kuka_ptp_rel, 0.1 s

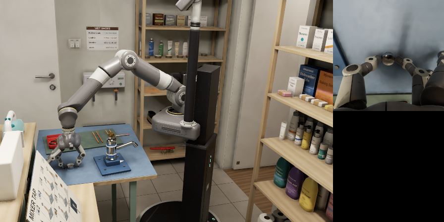R joints -49 51 8 82 -24 56 2, 432 524 24, 0 0 -100, 73 69 0, 38, tips 0 -32 176, 30 124 157, 0 29 178, -30 120 162. Torso joints 774. Base. Camera -563 1661 834, 37 -87 -33, -91 -40 5

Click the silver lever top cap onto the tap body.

GRIP(18.7)
SET_thumb({thumb_x 0.0, thumb_y 1.3, thumb_z 0.0})
SET_middle({middle_x 0.0, middle_y -1.2, middle_z 0.0})
